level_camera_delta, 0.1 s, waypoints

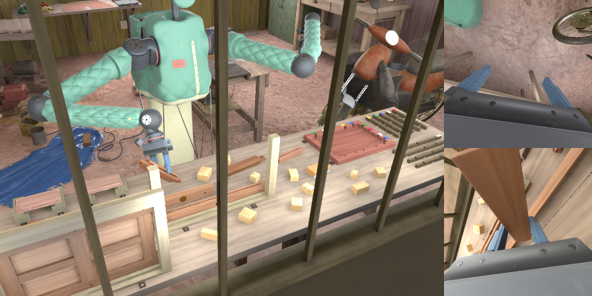R -236 870 1203, 22 86 -46, -89 37 27, 43. L 517 755 2230, 0 100 0, 86 0 51, 110. Base. Camera 1038, 0 54 84, 100 0 0

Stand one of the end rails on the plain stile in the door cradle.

R503488468481483509490 L500500501500500500500 B500500500
